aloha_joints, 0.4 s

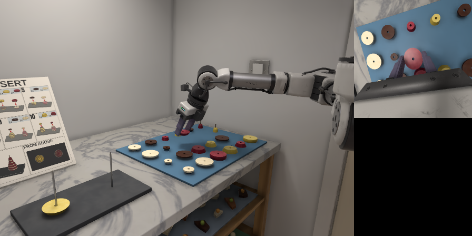R joints 68 92 -87 110 -103 72 40, 796 -104 72, 44 3 -90, 6 -100 -1, 44. Torso joints 622. Base. Camera 174 530 352, 70 -67 -25, -69 -72 2
[1.195, 1.603, -1.513, 1.913, -1.803, 1.255, 0.706, 0.40, 0.622, 0.000, 0.000, 0.000]

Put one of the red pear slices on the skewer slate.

[1.057, 1.665, -1.475, 2.031, -1.804, 1.338, 0.961, 0.40, 0.622, 0.000, 0.000, 0.000]
